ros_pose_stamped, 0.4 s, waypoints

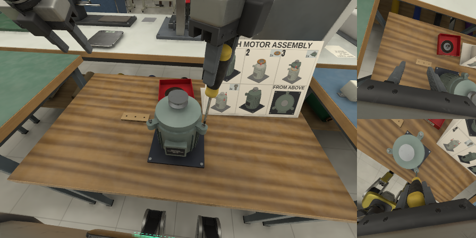R 352 -36 338, 0 0 -100, 77 -64 0, 29. L 468 320 318, 41 2 -91, 3 -100 0, 56. Base. Head 6 51. Camera 116 8 490, 63 7 -78, 11 -99 0
right_pose: {position: {x: 0.3522, y: -0.0357, z: 0.3382}, orientation: {x: 0.905, y: 0.425, z: -0.001, w: 0.001}}
right_gripper: {position: 0.0289}
left_pose: {position: {x: 0.4680, y: 0.3197, z: 0.3184}, orientation: {x: -0.978, y: -0.014, z: -0.207, w: 0.005}}
left_gripper: {position: 0.0564}
base: {forward: 0.0000, left: 0.0000, turn_left: 0.000}
head: {pan: 0.107, tilt: 0.888}

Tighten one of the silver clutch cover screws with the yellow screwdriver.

right_pose: {position: {x: 0.3537, y: -0.0367, z: 0.3384}, orientation: {x: 0.612, y: 0.791, z: 0.000, w: 0.001}}
right_gripper: {position: 0.0005}
left_pose: {position: {x: 0.4682, y: 0.3197, z: 0.3181}, orientation: {x: -0.978, y: -0.014, z: -0.207, w: 0.005}}
base: {forward: -0.0001, left: 0.0000, turn_left: 0.000}
